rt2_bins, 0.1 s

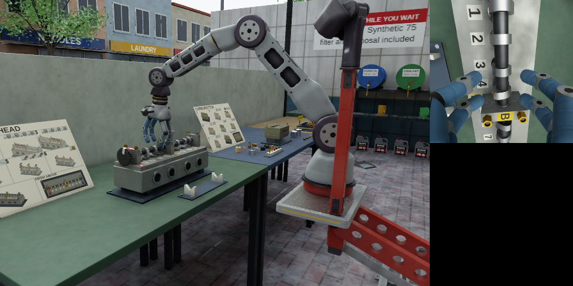R 925 153 189, 11 0 -99, 99 1 11, 50, tips 18 -33 146, 18 33 146, -18 33 146, -18 -33 146. Base. Camera 57 1088 441, 53 -83 -20, -84 -54 2

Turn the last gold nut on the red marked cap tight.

0 129 128 121 128 128 128 154 128 128 128 128 128 128 128 128 128 128 128 128 128 128 128
